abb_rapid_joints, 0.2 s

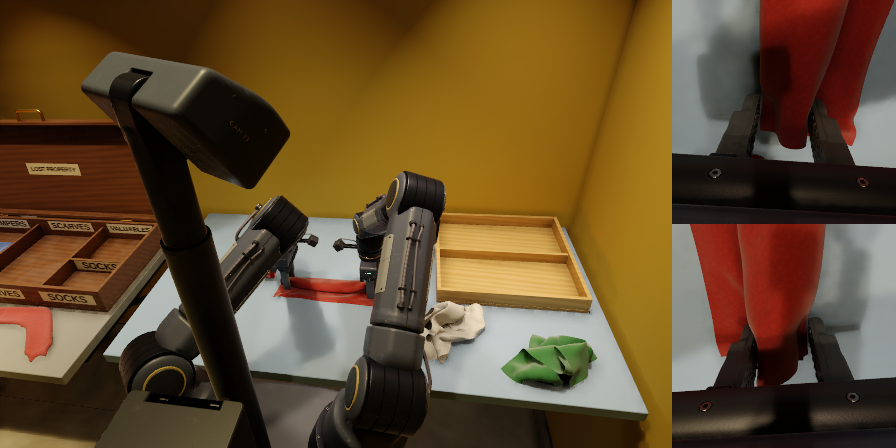R joints -8 53 1 83 -28 50 -62, 544 -126 793, 0 0 -100, 100 -1 0, 37. L joints -42 76 -65 78 -130 -61 69, 559 119 794, -1 0 -100, -100 1 1, 37. Torso joints 465. Base. Camera -358 -233 1634, 81 17 -56, 16 -98 -7
T_ROB_R: MoveAbsJ [-7.7,53.4,1.2,82.9,-27.6,50.1,-62.1], vmax, fine, tool0;
T_ROB_R: g_MoveTo 37.5;
T_ROB_L: MoveAbsJ [-42.3,75.8,-65.0,78.3,-130.5,-61.0,69.2], vmax, fine, tool0;
T_ROB_L: g_MoveTo 37.0;
Set_torso [465.4];
Set_base [0.0,0.0,0.0];

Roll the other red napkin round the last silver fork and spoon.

T_ROB_R: MoveAbsJ [-7.6,53.5,1.3,82.6,-27.6,50.3,-62.3], vmax, fine, tool0;
T_ROB_R: g_MoveTo 32.5;
T_ROB_L: MoveAbsJ [-42.2,75.6,-64.8,78.7,-130.2,-60.6,68.7], vmax, fine, tool0;
T_ROB_L: g_MoveTo 32.0;
